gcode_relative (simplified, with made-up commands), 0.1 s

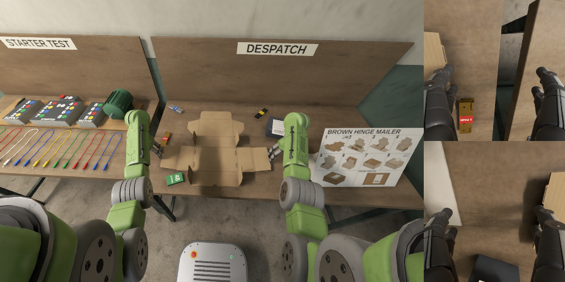R 575 -355 846, 0 -16 -99, -3 99 -16, 126, tips 18 -74 147, 18 72 148, -18 72 148, -18 -74 147. L 555 368 848, 0 16 -99, -3 99 16, 126, tips 18 74 147, 18 -72 147, -18 -72 147, -18 74 147. Base. Camera 109 4 1561, 61 3 -80, 5 -100 0

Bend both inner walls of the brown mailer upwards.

T1 G91 G1 X-0.2 Y3.9 Z7.2
T1 M100 (index) 0.0 0.6 -1.0
T1 M100 (middle) 0.0 1.4 -0.4
T2 G91 G1 X-0.2 Y-3.4 Z7.2
T2 M100 (index) 0.0 -1.5 -0.4
